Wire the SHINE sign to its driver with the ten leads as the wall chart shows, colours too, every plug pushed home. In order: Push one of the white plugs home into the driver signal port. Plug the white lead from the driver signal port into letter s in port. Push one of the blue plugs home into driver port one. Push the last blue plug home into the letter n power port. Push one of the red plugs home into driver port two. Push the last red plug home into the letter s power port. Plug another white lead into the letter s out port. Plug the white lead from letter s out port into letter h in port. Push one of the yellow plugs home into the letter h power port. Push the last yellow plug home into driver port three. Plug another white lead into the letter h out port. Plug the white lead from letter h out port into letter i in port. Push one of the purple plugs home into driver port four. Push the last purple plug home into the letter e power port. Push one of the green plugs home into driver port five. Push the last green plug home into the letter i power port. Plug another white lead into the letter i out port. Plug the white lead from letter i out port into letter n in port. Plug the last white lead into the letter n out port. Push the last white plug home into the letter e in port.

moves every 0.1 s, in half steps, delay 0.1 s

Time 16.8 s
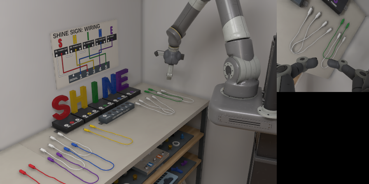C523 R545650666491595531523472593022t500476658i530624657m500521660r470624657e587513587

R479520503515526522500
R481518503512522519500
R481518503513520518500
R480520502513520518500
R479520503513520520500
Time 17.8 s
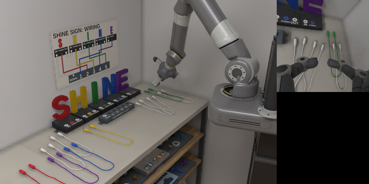C523 R530663670473574562571471564022t500476658i530624657m500521660r470624657e553526581

R464558514521516535500
R462564515518512529500
R471564513511506517500
R481554512504500507500
R493530507
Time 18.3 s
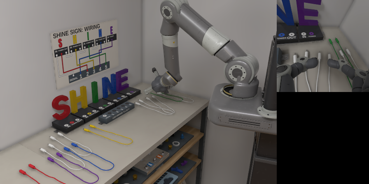C523 R521678674465557575583482553022t500476658i530624657m500521660r470624657e539547590

hold
hold
hold
R500520506
R499542511
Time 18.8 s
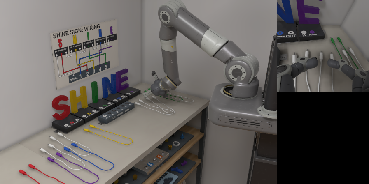C523 R521681674464556575583482553022t500476658i530624657m500521660r470624657e538549592

R501552513
R501548513
R498536510
R495526510
R491514514
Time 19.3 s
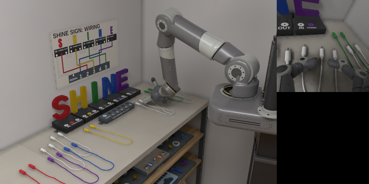C523 R520693678464556575583482553022t500476658i530624657m500521660r470624657e536560597

R486506521
R483502523
R485502522
R489504515
R495506507501502499500
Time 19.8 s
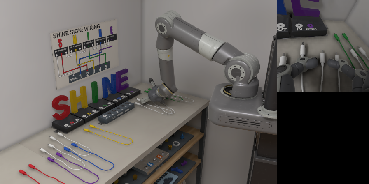C523 R517694683464557574583482553022t500476657i530624657m500521660r470624657e536562599

R498506504t500500501
hold
hold
hold
Rt500505500m500495500
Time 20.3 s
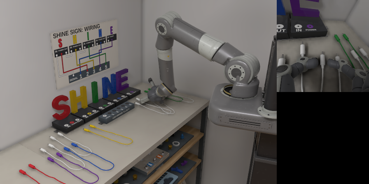C523 R516694683464557574583483553022t500476658i530624657m500521660r470624657e536562599

hold
Rt500505500m500495500
Rt500504500m500495500
Rt500504500m500495500
Rm500495500
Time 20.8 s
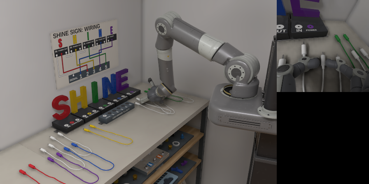C523 R516694683464556574583483553011t500480658i530624657m500515660r470624657e536562599

Rt500504500m500495500
Rt500504500m500495500
Rt500505500m500495500
Rt500505497i500499501m500492496r500499501
Rt500515491i500495505m500477485r500495505
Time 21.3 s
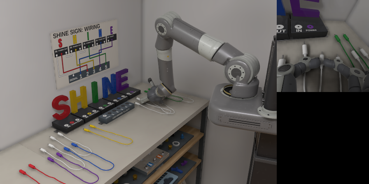C523 R516694683465556575583483553005t500483659i530624657m500511661r470624657e536562599

Rt500523483i500493506m500466471r500493506
Rt500526481i500493506m500463467r500492506
Ri500492506r500492506
Ri500492506m500462468r500492506
Rt500527480i500492506m500462467r500492505
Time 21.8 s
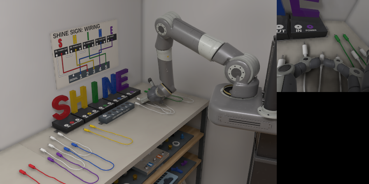C523 R516694684465556575583482553005t500483659i530615665m500510661r470615665e535562599

Ri500492505r500492505
Ri500515488r500515488
Ri500516487r500520483
Ri500516487r500520482
Rr500509491
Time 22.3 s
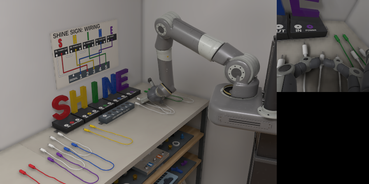C523 R516694684465556575583482553004t500483660i530622659m500510661r470626656e535562598

Rr500500501
Rr500497503
Rr500496504
hold
hold
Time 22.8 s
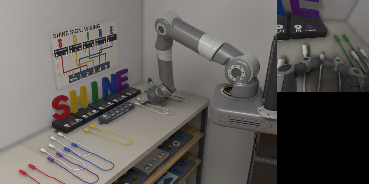C523 R516694684465556575583482553004t500483660i530626655m500510661r470625656e535562599

hold
R496478493499500499500e497478481
R489450485497502497500e503448468
R480438475488510492500e512424457
R472444463475516490500e508420438
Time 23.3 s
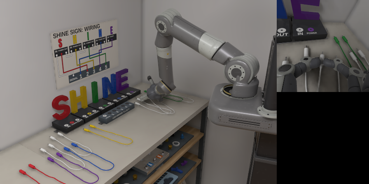C523 R515688682467559574584482552004t500483660i530626655m500510661r470623658e537552593

R465448462468520489500e499430422
R462454459468520489500
R461462454466520490500
R461468454466520490500
R460470456466518490500
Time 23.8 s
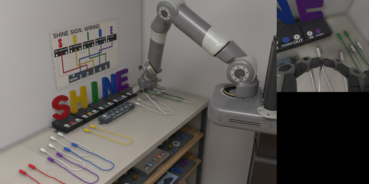C523 R506676670485580558591488540004t500483660i530626655m500510661r470623658e534541572

R454470453462518491500e482504460
R454474450461520493500e497500494
R454476450458522492500e508500520
R449478444454524494500e515504549
R442480436449526495500e524510573
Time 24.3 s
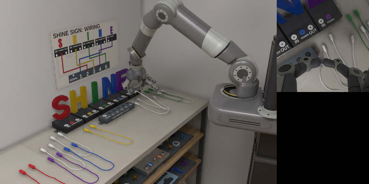C523 R494669655500596526596493526004t500483660i530626655m500510661r470623658e533541571

R435482432443526497500e522526586
R430486426436528501500e509548584
R423494421435528505500e498568578
R419508417434526508500
R419520420440524511500
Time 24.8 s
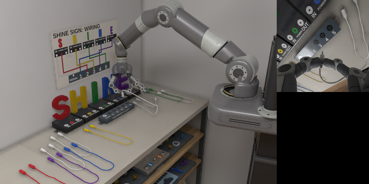C523 R477665635501597478600500504004t500483660i530626655m500510661r470623658e535550587

R417538430451520512500
R423552446466514510500
R445558469481506506500
R469548490
R489526499
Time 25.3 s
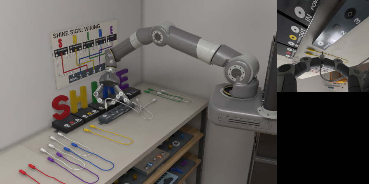C523 R456676618490582444599505489004t500483660i530626655m500510661r470623658e530577598

R499508501500502503500
hold
hold
hold
hold
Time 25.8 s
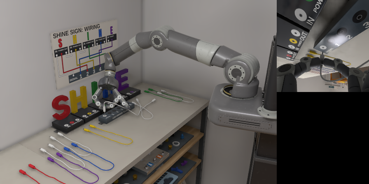C523 R455678618488582443599506488004t500483660i530626655m500510661r470623658e530578599

hold
hold
hold
R500506500
R500512503
R500514503
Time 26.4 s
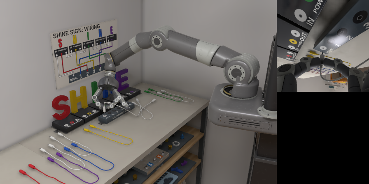C523 R455679618488582443599506488004t500483660i530626655m500510661r470623658e530579599

R500512500501502501500
R500510500
R500510500
R500512500
R500510500
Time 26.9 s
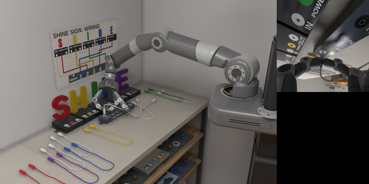C523 R455683618487582444599507487004t500483660i530626655m500510661r470623658e530580599

R500510500
R500514500
R500516500
R500516500
hold
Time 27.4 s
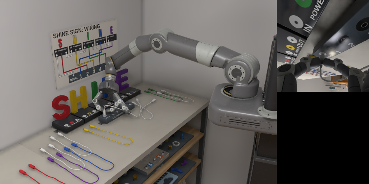C523 R455684618487582444599507487004t500483660i530626655m500510661r470623658e529581599

hold
R500508500
R500504500
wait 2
R500502500t500515491m500478486r500501499
Rt500501500m500499500r500501500
Rt500498500m500501500
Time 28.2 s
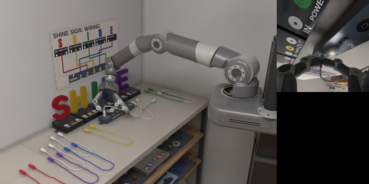C523 R455685618487582444599507487004t500483660i530626655m500510661r470623659e529582599

R500500500t500497500m500503500r500501499
Rt500495500m500504500r500500501
R500496500503500497500t500493499m500509499r500501500
R499488496520500492500t500496498i500499501r500501500
R496480490540500488500t500499498m500505499
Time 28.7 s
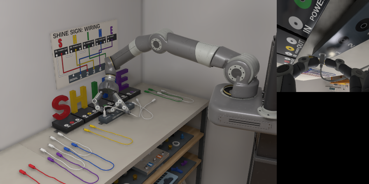C523 R455684618489585449599505488018t500477659i530626655m500518661r470623658e528578596

R495472486552500485500r500501499
R496472487549502485500i500499501
R497482494532502490500t500501500r500502498
R499494501r500503497
hold
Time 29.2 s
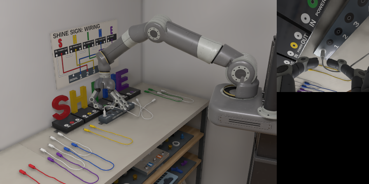C523 R454679617497598479599500488019t500478658i530625657m500519660r470622659e523563578

hold
hold
Rt500503500m500497500r500503497
Rt500505500m500495500
R503500503m500495500
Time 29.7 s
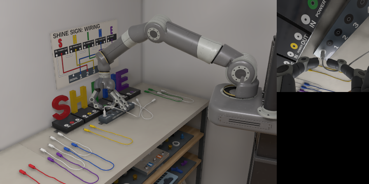C523 R454679617497598479599500488014t500480658i530625657m500517660r470622660e523563578

Rt500504500m500495500r500503497
R501502499t500504500m500495500
R499508496m500495500
R499512496t500504500m500495500
R499514496t500504500m500495500
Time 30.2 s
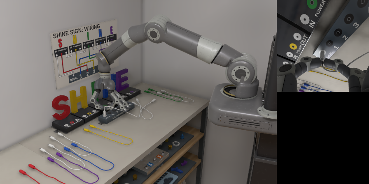C523 R454681617497598479599500488002t500485658i530625657m500510660r470621660e523563578

R500516497t500504500m500498500
R501520499t500503498i500499501m500494497r500503497
R501526499i500497503m500492496r500502498
R501528499t500503498i500496503m500491496r500501499
Rt500504498i500496503r500501499
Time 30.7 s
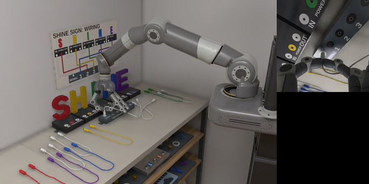C523 R454683617497598480599501488002t500486657i530622659m500511659r470619662e522565578

Rt500505499m500490497r500501499
R500520497i500495504m500489497r500501499
R501516499
R501514499t500506498i500495504m500488495r500501499
hold
Rt500507497i500497502m500486494
